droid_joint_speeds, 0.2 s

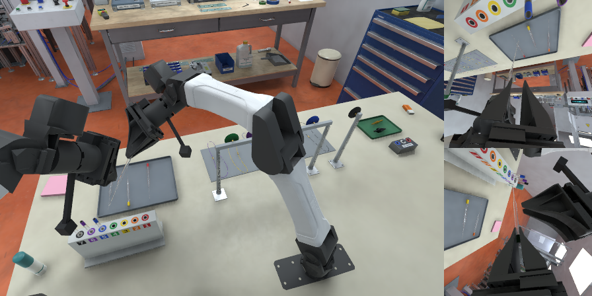R joints 36 34 60 48 31 16, 356 103 217, -25 88 -41, -52 23 82, 6. L joints 34 -22 110 52 96 -2, 308 156 204, 59 -27 -76, 52 85 10, 22. Camera -82 -20 647, 68 -17 -72, -24 -97 0

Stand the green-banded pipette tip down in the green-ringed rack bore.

[0.11, -0.07, -0.14, 0.24, 0.30, -0.14, 0.93, -0.67, 0.34, -0.25, 0.32, -0.43, -0.09, 0.70]
